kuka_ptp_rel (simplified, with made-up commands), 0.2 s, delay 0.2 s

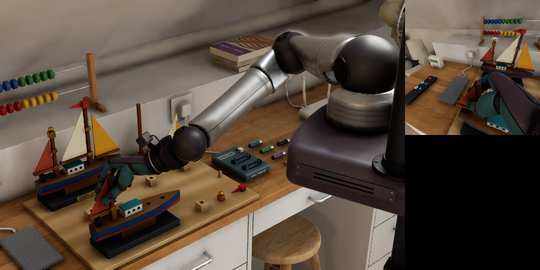R joints 42 104 61 108 1 -47 -41, 564 192 147, 25 60 -76, 96 -25 12, 0, tips 16 40 124, 24 54 125, 6 53 125, -10 43 56, -22 42 51. Torso joints 860. Base. Camera -260 1064 891, 48 -75 -45, -84 -54 -1

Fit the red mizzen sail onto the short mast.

GRIP(12.5)
SET_thumb({thumb_x -0.2, thumb_y -8.7, thumb_z 0.2})
SET_index({index_x 0.2, index_y 7.6, index_z 0.0})
SET_middle({middle_x 0.2, middle_y 9.2, middle_z 0.1})
SET_ring({ring_x 0.1, ring_y -1.1, ring_z 2.1})
SET_little({little_x -0.2, little_y -1.0, little_z 1.6})
